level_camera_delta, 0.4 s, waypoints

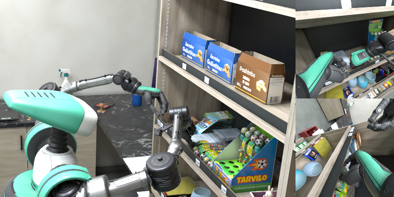R 213 726 1731, 55 82 14, -26 1 97, 16, tips 15 25 125, 15 68 126, 6 44 74, -10 40 65, -21 39 59. L 85 621 1790, 37 81 -46, -93 30 -22, 5, tips 15 -37 125, 21 -57 125, 4 -57 125, -13 -57 122, -28 -60 109. Base. Camera 745, 2 30 95, 100 -5 0

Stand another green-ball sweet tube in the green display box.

R505498501500500500501t500500500i500500500m500500500r500500501l500500500 L500500500500500500501t500500500i500500500m500500500r500500500l500500500
